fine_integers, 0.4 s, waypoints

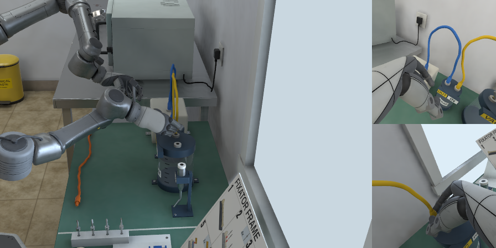R 856 59 208, 50 67 -54, 79 -61 -3, 2, tips 18 40 122, 18 66 123, 7 49 68, -11 47 60. L 692 198 212, 60 -43 -68, -55 -83 5, 14, tips 16 -29 122, 17 -73 124, 7 -47 80, -11 -44 71. Base. Camera 990 -1242 919, -7 88 -48, 99 10 4
85642,5892,20788,-21878,-10510,-11683,178,1791,3973,12193,1833,6624,12334,685,4917,6796,-1087,4728,6016,69180,19761,21190,25459,-7373,10989,1441,1619,-2921,12199,1750,-7282,12364,697,-4682,8005,-1107,-4361,7125,0,0,0

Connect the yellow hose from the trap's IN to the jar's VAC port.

85650,5842,19917,-21878,-10501,-11692,0,2190,4977,11805,2007,5696,12017,687,4915,6804,-1085,4725,6023,69177,19758,21193,25457,-7373,10992,1458,1575,-2964,12192,1717,-7345,12364,696,-4690,8023,-1109,-4396,7046,4,8,-1
